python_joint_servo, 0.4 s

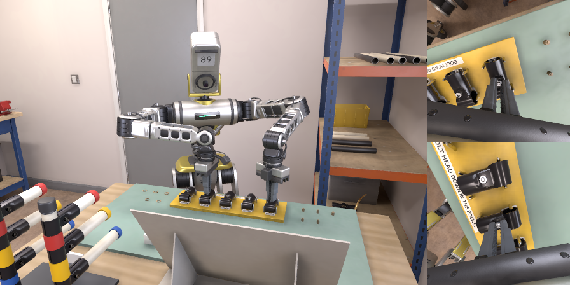R joints 96 25 -98 99 -86 84 -165, 427 -59 72, 0 0 -100, 85 -52 0, 8. L joints 103 25 -113 74 107 -77 165, 539 153 73, 0 0 -100, 85 52 0, 8. Torso joints 402. Base. Camera 1484 -220 582, -94 17 -29, 18 98 -2
right.servo_j([1.673, 0.430, -1.713, 1.728, -1.495, 1.458, -2.873])
right.gripper.move(0.008)
left.servo_j([1.801, 0.444, -1.981, 1.284, 1.863, -1.340, 2.883])
left.gripper.move(0.008)
torso.move(0.402)
base.move(0.000, 0.000, 0.000)

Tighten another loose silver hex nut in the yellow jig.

right.servo_j([1.666, 0.429, -1.719, 1.726, -1.502, 1.451, -2.747])
right.gripper.move(0.009)
left.servo_j([1.783, 0.446, -1.968, 1.281, 1.847, -1.340, 2.757])
